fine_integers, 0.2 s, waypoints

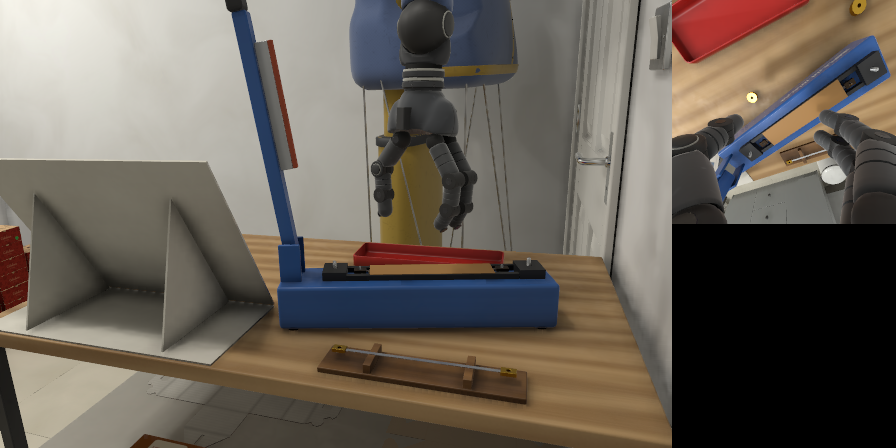R 343 -906 160, -1 -7 -100, 98 -19 1, 98, tips 0 -66 177, 15 56 178, -15 53 178. Base. Camera 694 -1597 356, -57 78 -27, 81 58 -4
34307,-90557,16032,23846,19708,-758,9770,0,-6574,17692,1517,5584,17820,-1517,5309,17797,0,0,0

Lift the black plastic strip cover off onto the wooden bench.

37116,-91526,15420,27436,14785,-504,7906,0,-5673,17692,1517,4384,17420,-1517,4109,16997,-5,3,3
